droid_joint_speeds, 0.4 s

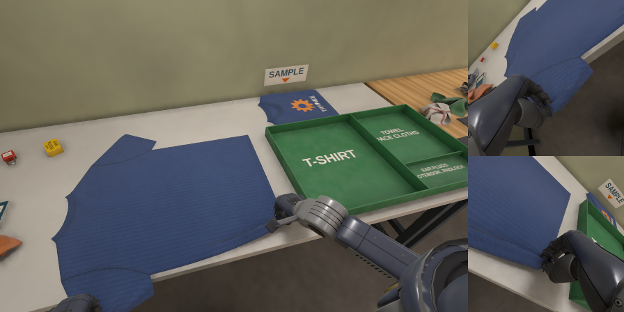R joints 93 49 -115 116 20 -60 40, 411 -254 30, 0 0 -100, 100 -1 0, 0, tips 14 51 120, 22 59 126, 3 58 125, -12 51 122, -28 54 109. L joints 69 -38 -20 132 18 -74 -57, 287 254 31, -1 0 -100, -100 1 1, 0, tips 14 -47 121, 20 -58 125, 4 -57 125, -12 -53 122, -27 -55 109. Torso joints 595. Base. Head -15 45. Camera 110 -23 659, 68 -18 -71, -26 -97 0

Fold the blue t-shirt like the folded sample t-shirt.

[0.02, 0.01, -0.01, 0.01, 0.00, 0.00, 0.00, 1.00, 0.000, 0.000, 0.000, 0.000, 0.000, 0.000, 0.000, 0.000, 0.000, 0.000, 0.000, 0.000, 0.000, 0.000, 0.000, 0.00, -0.01, 0.02, 0.00, 0.01, 0.00, -0.01, 1.00, 0.000, 0.000, 0.000, 0.000, 0.000, 0.000, 0.000, 0.000, 0.000, 0.000, 0.000, 0.000, 0.000, 0.000, 0.000, 0.000, 0.000, 0.000, 0.000, 0.00, 0.00]
